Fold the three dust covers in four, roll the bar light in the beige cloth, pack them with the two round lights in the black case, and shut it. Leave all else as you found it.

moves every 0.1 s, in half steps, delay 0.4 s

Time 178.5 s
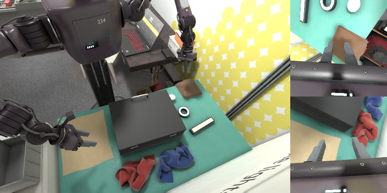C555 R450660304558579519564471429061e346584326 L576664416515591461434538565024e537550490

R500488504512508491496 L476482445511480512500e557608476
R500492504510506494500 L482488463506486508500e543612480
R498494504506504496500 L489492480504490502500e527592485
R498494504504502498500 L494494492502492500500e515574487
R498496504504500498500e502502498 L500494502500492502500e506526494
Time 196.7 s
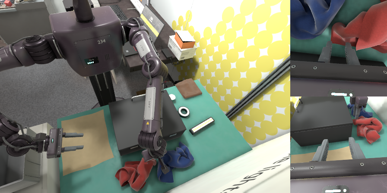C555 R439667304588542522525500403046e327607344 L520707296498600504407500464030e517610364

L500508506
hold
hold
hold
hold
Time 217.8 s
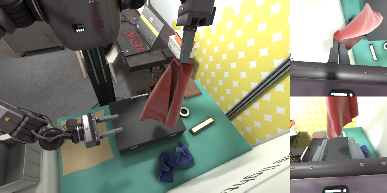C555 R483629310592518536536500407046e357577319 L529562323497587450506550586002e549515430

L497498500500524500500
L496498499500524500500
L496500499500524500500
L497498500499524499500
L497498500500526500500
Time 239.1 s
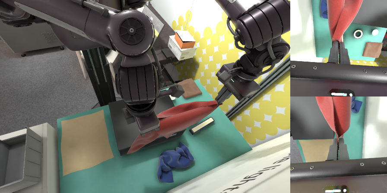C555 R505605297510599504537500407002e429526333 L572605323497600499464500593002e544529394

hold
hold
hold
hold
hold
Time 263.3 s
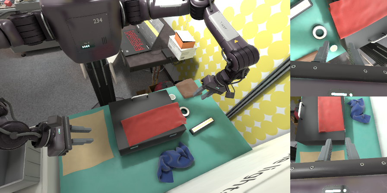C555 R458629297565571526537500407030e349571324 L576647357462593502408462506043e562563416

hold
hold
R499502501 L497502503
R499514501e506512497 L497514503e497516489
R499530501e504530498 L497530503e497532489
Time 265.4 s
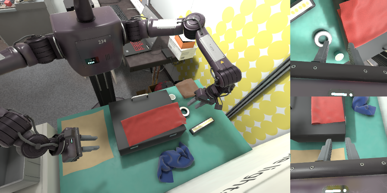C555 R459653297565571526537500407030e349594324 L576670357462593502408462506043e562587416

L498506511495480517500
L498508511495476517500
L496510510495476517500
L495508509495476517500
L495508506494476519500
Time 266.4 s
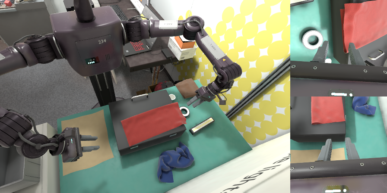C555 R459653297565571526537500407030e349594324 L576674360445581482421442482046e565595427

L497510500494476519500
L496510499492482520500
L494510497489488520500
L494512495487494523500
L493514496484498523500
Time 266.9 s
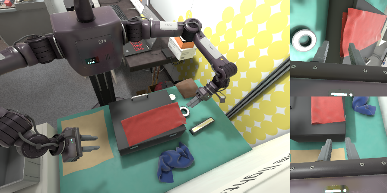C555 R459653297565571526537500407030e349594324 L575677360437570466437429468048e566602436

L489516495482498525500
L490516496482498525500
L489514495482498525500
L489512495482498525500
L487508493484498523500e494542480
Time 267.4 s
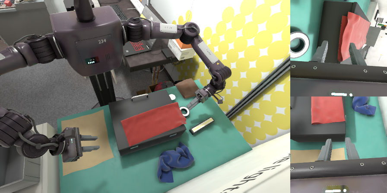C555 R459653297565571526537500407030e349594323 L574681359428551453457414472049e566608437

L487502493485498522500e492538482
L484500493489500515500e494528486
L481498494496500507500
L476498491
L473498488
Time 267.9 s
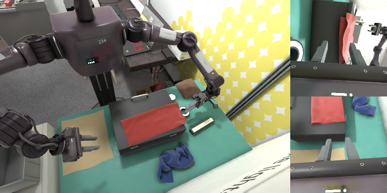C555 R459653297565571526537500407030e349594323 L572685357420525445480403486049e565619433

L468498487
L468498487
L473500488
L478498491
L487498496
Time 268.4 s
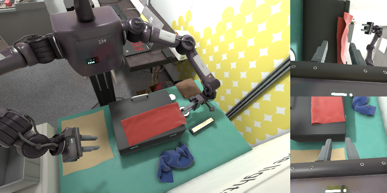C555 R459653297565571526537500407030e349594323 L566686354418516444487401490049e564623433

L494498500
hold
hold
hold
hold
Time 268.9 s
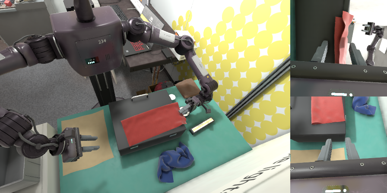C555 R459653297565571526537500407030e349594323 L561686351418516444487401491049e564625435

L497498500
L499498499
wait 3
L497492506499500499490
L499486507497500500478
L499486507
L496488504500500500465
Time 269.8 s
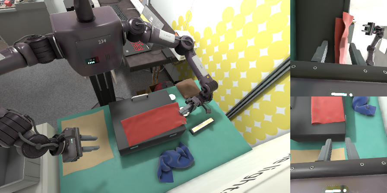C555 R459653297565571526537500407030e349594323 L561686351418516444487401490049e564625435

L497490503
L500492503
L499494501
hold
hold
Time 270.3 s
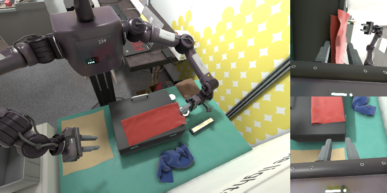C555 R459653297565571526537500407030e349594323 L561683352419516444487401491031e564624437

L497498503500500500486
hold
hold
L497498500
hold
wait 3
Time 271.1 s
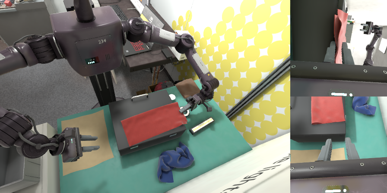C555 R459653297565571526537500407030e349594323 L561683353418516444487401491009e564624437

L497488500501500493500
L494478500504502487500
L493466502506502479500
L494458500508502471500
L494456503508504471500
L496454502508504471500
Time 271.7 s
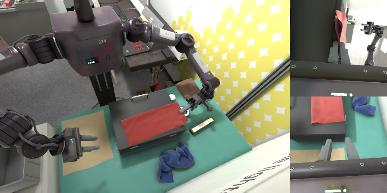C555 R459653297565571526537500407030e349594323 L561681352419519444484402491003e564623438

R497500500 L497454500510502471500
L496454502510500471500
L496454502510500471500
L496454502510502471500
L496454502510502471500
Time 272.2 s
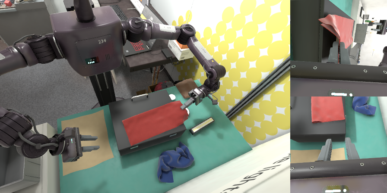C555 R459653297565571526537500407030e349594323 L561670352426543449459410484003e565615446

L497454500510500471500
L499454501510500471500
L499454504512500473500
L497458503512500476500e505478480
L499464501509500478500e502466486
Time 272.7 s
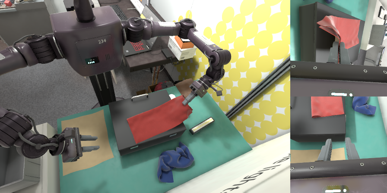C555 R459653297565571526537500407030e349594323 L560658352441567455436427476003e565609450

L500466500506502479500e500458486
L501466501508502480500e498448487
L500464503508500480500e495446487
L504462504508500477500e493442488
L506458505510500474500e488430486
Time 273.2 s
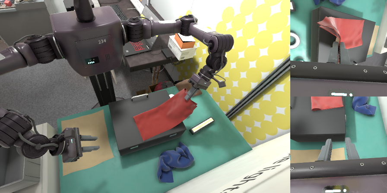C555 R459653297565571526537500407030e349594323 L561647352459583462421447469003e565603448

L511450505510500471500e481420485
L514448508510500471500e475420485
L517448511510500471500e470420483
L520450511512500470500e465422481
L519454509510498471500e464430480
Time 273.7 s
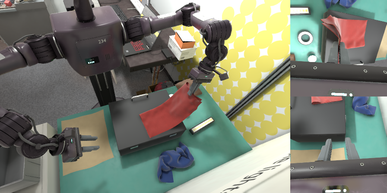C555 R459653297565571526537500407030e349594323 L563636353478593469412468466003e563587446

L514462508508498480500e468446484
L510474507505500486500e478464488
L504488504
hold
L500500503
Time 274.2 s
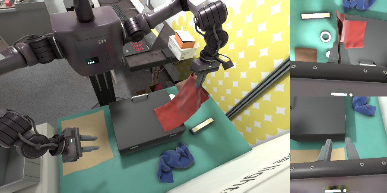C555 R459653297565571526537500407030e349594323 L568623355504598479407496464003e555567443

hold
hold
hold
R499494501 L499494501
R499482501e503486497 L499482501e498480493
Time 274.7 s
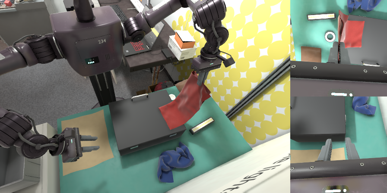C555 R459653297565571526537500407030e349594323 L569621356508598480407500464003e552562442

R499466501e503468497 L499464501e500464494
R497452503e501456499 L497452503e498454493
R499448504e503456500 L497450503e497454492
R500454503e504460498 L497454503e498458493
R499460501e504462498 L499458501e498460493
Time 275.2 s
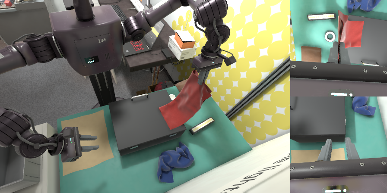C555 R459650297565571526537500407030e349593323 L569618355508598480407500464003e552561442

R499464501e503464497 L500464500e500462494
R499462501e503464497 L499464501e500460494
R499462501e503462497 L499462504e500460494
R499468501e503464497 L499466504e503464494
R500482503e504474496 L497482503e504474496
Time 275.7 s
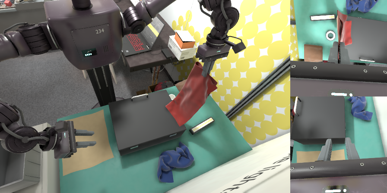C555 R458638297565571526537500407030e349581324 L569606356508598480407500464003e552549442

L499496501
R499500501
hold
L497496503
hold
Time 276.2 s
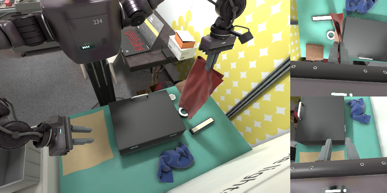C555 R459631297565571526537500407030e349572323 L569599356508598480407500464003e552540442

R497498503
hold
hold
hold
hold
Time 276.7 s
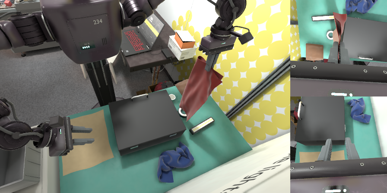C555 R459631297565571526537500407030e349572323 L569599356508598480407500464003e552540442

hold
hold
hold
hold
hold
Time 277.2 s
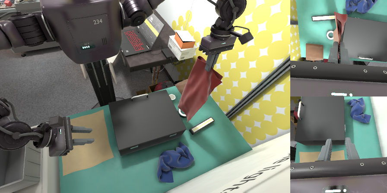C555 R459631297565571526537500407030e349572323 L569599356508598480407500464003e552540442

hold
hold
hold
hold
hold
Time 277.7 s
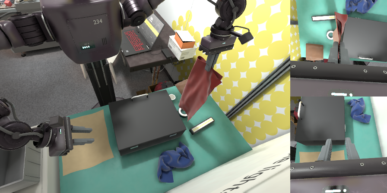C555 R459631297565571526537500407030e349572323 L569599356508598480407500464003e552540442

hold
hold
hold
hold
hold
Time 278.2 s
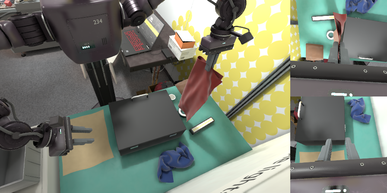C555 R459631297565571526537500407030e349572323 L569599356508598480407500464003e552540442

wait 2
R499502501 L499502501
R499514501e504514498 L499514501e498514493
R499530501e503532500 L497530503e498532493
R499542501e503544497 L499542504e500542494
R499550501e503546497 L499550501e503544494
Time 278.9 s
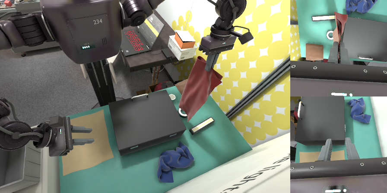C555 R459631297565571526537500407030e349572323 L569599356508598480407500464003e552540442

R497550503e503546497 L499550501e503544494
R499544504e503542497 L500544503e503542494
R500536503e504538498 L499534504e500536494
R499534501e504538498 L497534503e498536493
R499534501e503538500 L499534501e497536492
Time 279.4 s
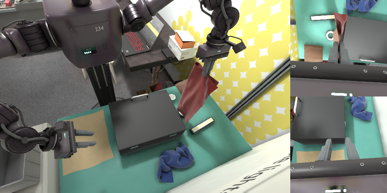C555 R459640297565571526537500407030e349581323 L569608356508598480407500464003e553549442

R499526501e503536500 L499524501e494530492
L497510503
L497500503
hold
hold
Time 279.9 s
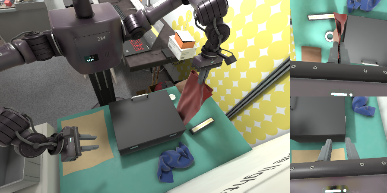C555 R459652297565571526537500407030e349592323 L569620356508598480407500464003e553561442

hold
hold
hold
L490498499
L477500495501500496500
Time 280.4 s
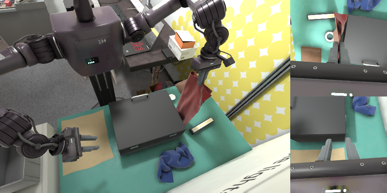C555 R459653297565571526537500407030e349594323 L569621356508598480407500464003e552562442

L466502490503500494500
L457502484503500494500
L454504485503500494500
L454506485501500493500
L456508486501500493500
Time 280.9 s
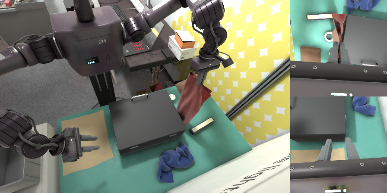C555 R459653297565571526537500407030e349594323 L567621355509598481407502464003e552562441

L457508487503500494500e483480468
L459508486503500494500
L459508486504500493500
L457510487503502494500
L457512487503502494500
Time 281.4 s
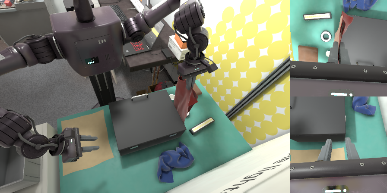C555 R459653297565571526537500407030e349594323 L555623350515597483407508464003e550559436

L460514487503500494500
L460516487500500494500
L460518487500500494500e480488462
L460520487503500494500e476488458
L460522487503500494500e477492457
